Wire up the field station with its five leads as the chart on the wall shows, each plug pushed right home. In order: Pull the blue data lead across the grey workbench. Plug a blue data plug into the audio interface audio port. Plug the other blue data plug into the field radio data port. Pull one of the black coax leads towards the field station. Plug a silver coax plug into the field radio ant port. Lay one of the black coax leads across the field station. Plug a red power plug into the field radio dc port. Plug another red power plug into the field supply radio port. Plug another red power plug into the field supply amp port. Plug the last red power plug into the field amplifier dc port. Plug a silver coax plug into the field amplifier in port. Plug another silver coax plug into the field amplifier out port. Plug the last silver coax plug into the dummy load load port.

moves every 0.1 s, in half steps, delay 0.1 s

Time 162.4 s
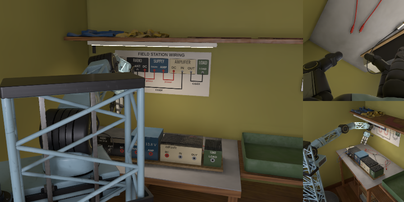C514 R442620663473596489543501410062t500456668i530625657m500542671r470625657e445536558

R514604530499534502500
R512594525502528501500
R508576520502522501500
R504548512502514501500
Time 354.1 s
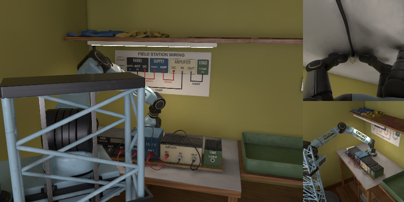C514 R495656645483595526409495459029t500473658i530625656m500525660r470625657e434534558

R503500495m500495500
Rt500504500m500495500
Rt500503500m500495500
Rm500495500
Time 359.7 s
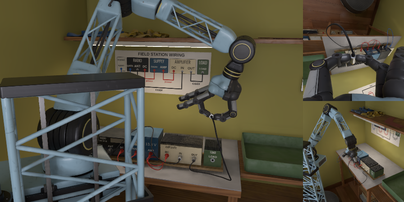C514 R554575493471592526408466518009t500482657i530622659m500514660r470626655e471467504

R521598504500502519500
R519618544503502517500
R516622563506502516500
R514620566507502514500
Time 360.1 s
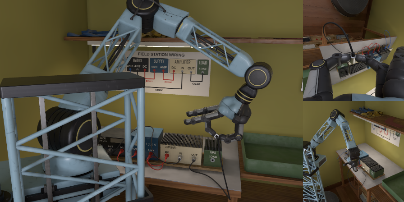C514 R559595492459587526414453520009t500482657i530622659m500514660r470626655e492482511

R514620566507504514500
R514616574508504513500
R516610585508504513500
R519596596508504510500
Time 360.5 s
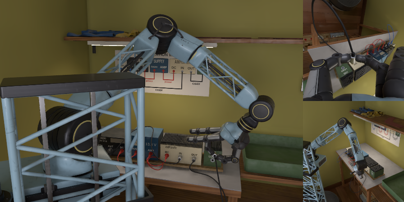C514 R562621507449580531421442519009t500482657i530622659m500514660r470626655e507501518

R521582607506502509500
R520564604506502506500
R518548593505504503500
R513532571503504502500
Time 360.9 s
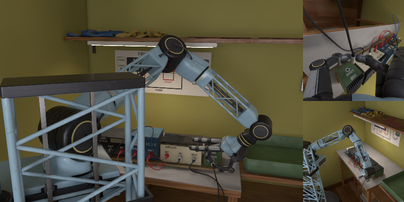C514 R566639528442574534426435517009t500482657i530622659m500514660r470626655e515519524

R509520549
R506510528503502499500
R502502511
hold
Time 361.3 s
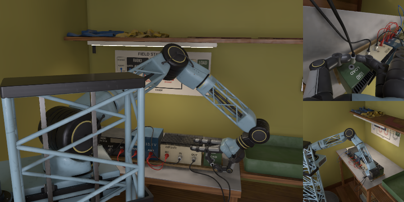C514 R569645540441573536428433518009t500482657i530622659m500514660r470626655e517526525

hold
hold
hold
hold
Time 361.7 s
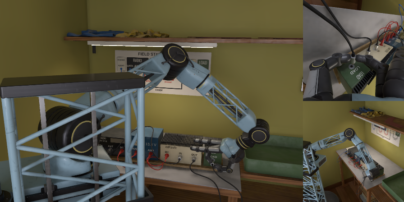C514 R569645540442573537428433517009t500482657i530622659m500514660r470626655e517526525

hold
hold
hold
hold
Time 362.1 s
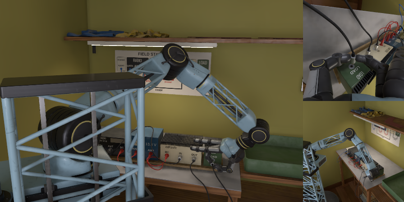C514 R569645540442573537428433517009t500482657i530622659m500514660r470626655e517526525

hold
hold
hold
hold
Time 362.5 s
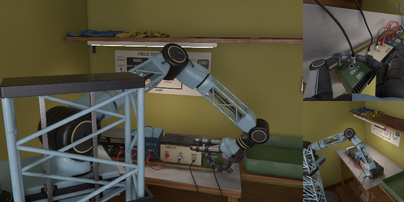C514 R569645540442573537428433517009t500482657i530622659m500514660r470626655e517526525

hold
hold
R501500503503500499500
R503500507
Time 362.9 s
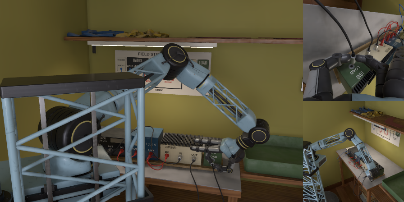C514 R569645540442573537428433517009t500482657i530622659m500514660r470626655e517526525

R506500509503502499500
R507498507503504499500
R506498506503504499500
R503500507503502499500
